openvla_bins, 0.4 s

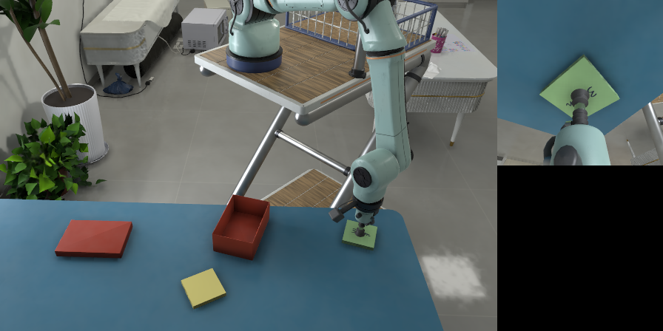R 276 170 1053, 0 80 60, -68 -44 59, 0. Camera 778, 0 -80 -60

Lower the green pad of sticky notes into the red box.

111 94 104 128 128 128 0
